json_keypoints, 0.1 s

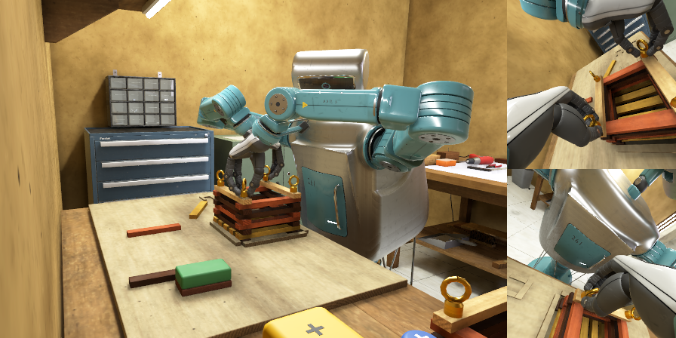R 377 8 143, 0 0 -100, -96 29 0, 10, tips 13 35 123, 21 60 125, 4 60 125. L 507 149 141, 0 0 -100, -49 87 0, 9, tips 16 -37 123, 21 -61 125, 4 -62 125. Base. Camera 877 891 338, -46 -87 -18, -89 46 1
{"right": {"points": [377.1, 8.3, 263.1, 391.8, 3.6, 143.1, 362.9, 12.3, 143.0], "thumb": [13.4, 34.7, 123.3], "index": [21.2, 60.1, 125.1], "middle": [4.4, 59.7, 125.0]}, "left": {"points": [506.4, 148.9, 261.5, 499.3, 162.3, 141.5, 513.7, 136.6, 141.4], "thumb": [16.2, -36.8, 122.7], "index": [21.2, -61.1, 124.9], "middle": [4.2, -61.5, 124.6]}, "base": [0.0, 0.0, 0.000]}

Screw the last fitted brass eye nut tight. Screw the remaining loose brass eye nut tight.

{"right": {"points": [376.8, 7.5, 263.1, 384.7, 1.0, 143.1, 369.0, 13.3, 143.0], "thumb": [16.0, 45.2, 119.9], "index": [20.6, 52.7, 122.6], "middle": [4.6, 56.0, 123.5]}, "left": {"points": [507.7, 150.2, 261.5, 506.7, 160.6, 141.6, 509.3, 140.8, 141.5], "thumb": [15.9, -43.4, 120.8], "index": [20.4, -53.5, 122.9], "middle": [4.7, -58.2, 123.3]}, "base": [0.0, -0.1, 0.000]}
